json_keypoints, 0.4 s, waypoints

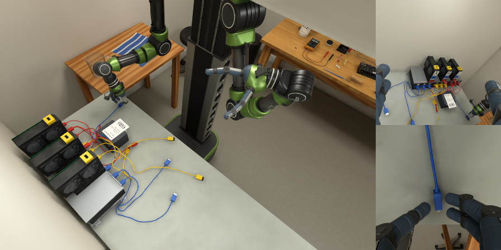R 380 -230 903, -3 -11 -99, 18 -98 10, 20, tips 0 -19 145, 12 17 146, -12 18 146. L 368 352 1425, 81 -50 -29, -40 -85 34, 126, tips 0 75 145, 12 -74 147, -12 -74 147. Base. Camera 804 552 1934, -46 -32 -83, -65 76 7
{"right": {"points": [383.7, -216.0, 1021.9, 375.9, -210.1, 900.6, 383.2, -249.0, 904.8], "thumb": [0.0, -19.2, 144.9], "index": [11.5, 17.4, 146.4], "middle": [-11.5, 18.0, 146.2]}, "left": {"points": [270.1, 411.9, 1460.8, 338.2, 289.5, 1450.4, 397.0, 413.7, 1400.6], "thumb": [0.0, 75.2, 145.4], "index": [11.5, -74.1, 146.5], "middle": [-11.5, -74.1, 146.5]}, "base": [0.0, 0.0, 0.000]}

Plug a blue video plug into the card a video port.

{"right": {"points": [375.9, -175.4, 1010.0, 377.0, -211.1, 895.0, 380.1, -229.4, 902.4], "thumb": [0.0, -11.3, 143.2], "index": [11.5, 10.8, 145.0], "middle": [-11.5, 11.5, 144.0]}, "left": {"points": [269.9, 412.4, 1460.8, 338.0, 290.0, 1450.3, 396.8, 414.1, 1400.5]}, "base": [0.1, 0.0, 0.000]}
